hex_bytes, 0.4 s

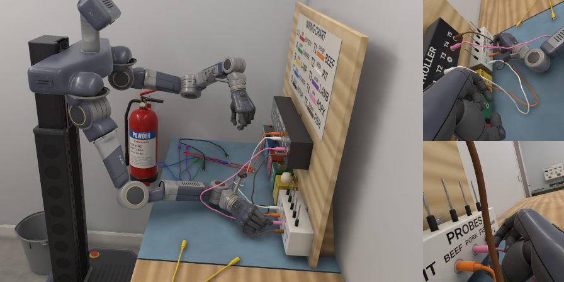R 243 739 1016, 87 37 -33, -12 -49 -86, 0, tips 16 37 105, 19 53 108, 6 45 62, -10 42 56, -22 42 50. L 133 555 1354, -1 100 3, -37 -4 93, 9, tips 17 -29 106, 18 -64 108, 6 -43 74, -10 -40 66, -22 -39 59. Base. Camera 786, 3 41 91, 100 -7 0

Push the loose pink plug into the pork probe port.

7DB80A7CE800800800FFF8007F780C8008008008008008007F480B8028008008007FA7FE804800800800E5B8008008008008008008008008008008008008008008007FC8007FE
